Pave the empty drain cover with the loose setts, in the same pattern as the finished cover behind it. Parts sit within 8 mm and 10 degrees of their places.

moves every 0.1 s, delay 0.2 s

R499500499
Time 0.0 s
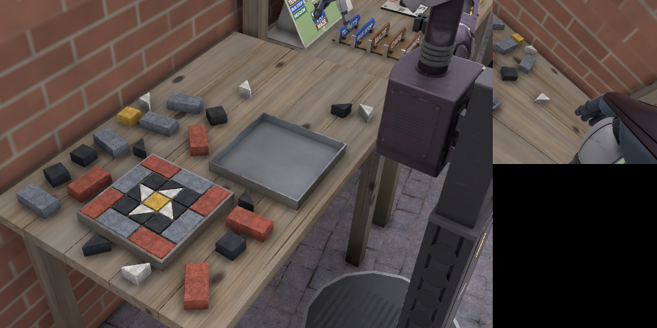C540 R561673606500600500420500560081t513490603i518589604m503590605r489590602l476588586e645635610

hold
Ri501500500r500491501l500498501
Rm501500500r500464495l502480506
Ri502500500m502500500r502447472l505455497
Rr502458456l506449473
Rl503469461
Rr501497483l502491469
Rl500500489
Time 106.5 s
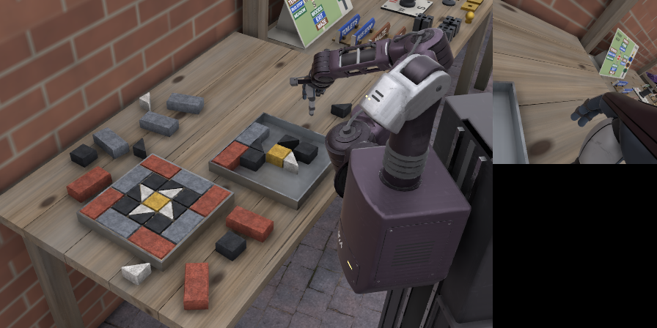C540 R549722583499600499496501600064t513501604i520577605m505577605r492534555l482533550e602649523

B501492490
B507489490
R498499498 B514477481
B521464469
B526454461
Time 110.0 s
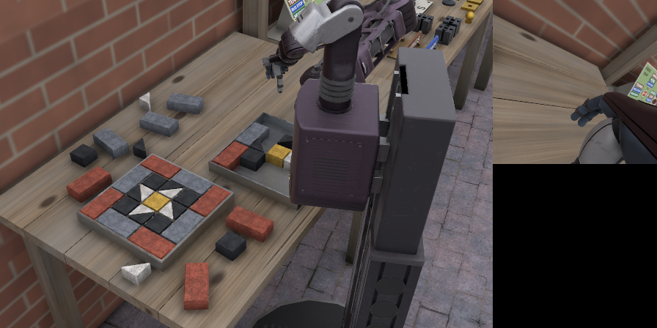C540 R521721606500600500468500595064t513501604i520577605m505577605r492534555l482533550e593654577

R446500474500483500500
R446500474500484500500
R447500475500484500500
R446500474500483501500
R446499474500483501500
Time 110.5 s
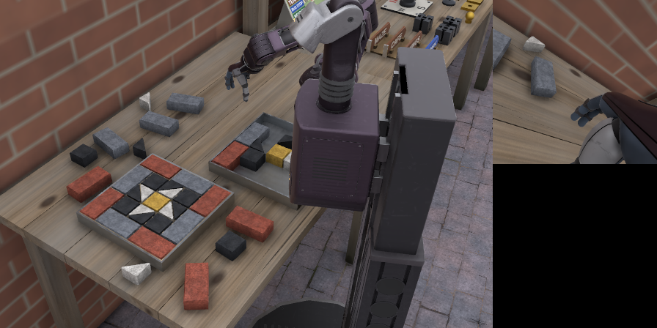C540 R494721594500600500442500581064t513501604i520577605m505577605r492534555l482533550e572661590

R447499474500484500500
R446499474500485500500
R446500474500488501500
R446500474500493501500e445514495
R447500474e443512490
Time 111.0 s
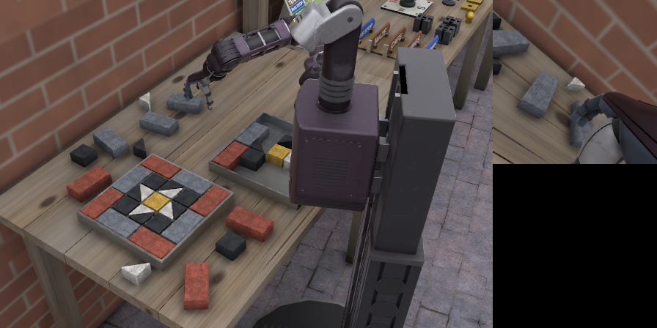C540 R467721582501600500421501562064t513501604i520577605m505577605r492534555l482533550e547671595

R447499474e443508486
R447500474e444501482
R448499474e446490479
R447499474e446485474
R447499474e448481470
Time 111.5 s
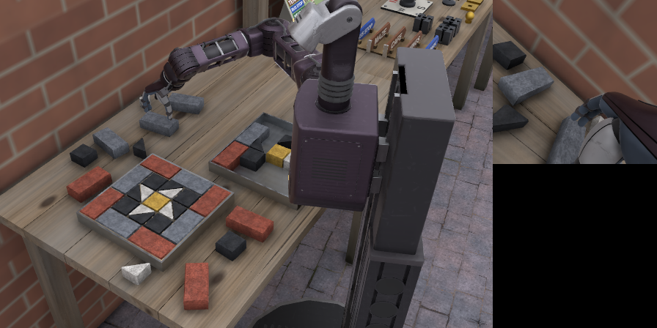C540 R440722569500600500418501557064t513501604i520577605m505577605r492534555l482533550e519676590

R448499475e451486466
R448499475e454493462
R449501475
R452506476
R457513478
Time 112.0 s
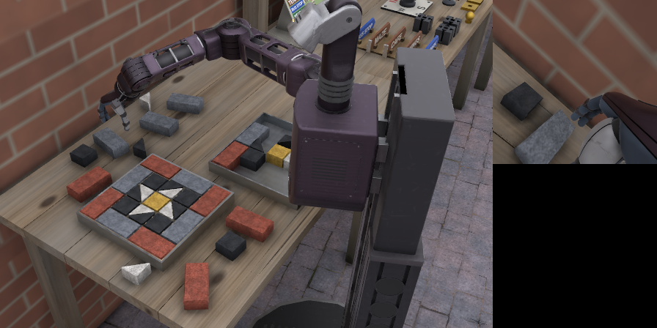C540 R413721557501600500418501557064t513501604i520577605m505577605r492534555l482533550e493669574

R468519484
R480524490
R491521495
R497516498
R500508499
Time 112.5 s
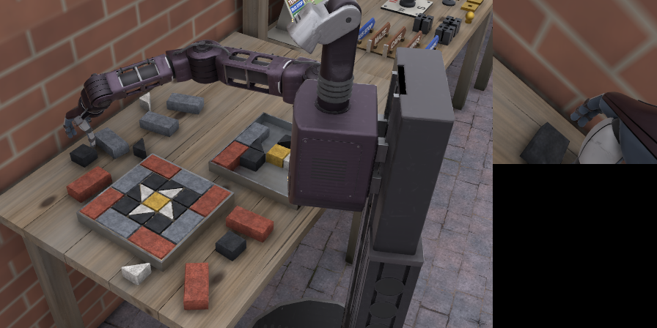C540 R393728549500600500418500557064t513501604i520577605m505577605r492534555l482533550e478675555

hold
hold
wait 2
R502499499
hold
R502499499
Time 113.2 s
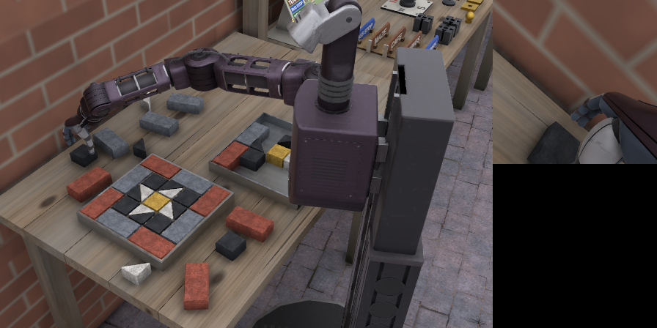C540 R392733548500600500418500557064t513501604i520577605m505577605r492534555l482533550e477677553

hold
hold
R501508498t500506500i500496500m500495500
R501516498
R501516499t500506500i500495500m500495500
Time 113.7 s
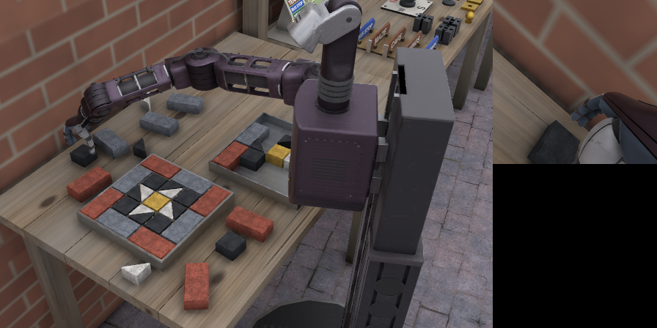C540 R393733548500600500418500557064t513501604i520577605m505577605r492534555l482533550e477677553

R501508500t500505500i500495500m500495500
R501503499t500505500i500495500m500495500
R501500499t500505500i500495500m500495500
Rt500501500i500500499m500499500
Rt500506500i500498500m500497500l500500499
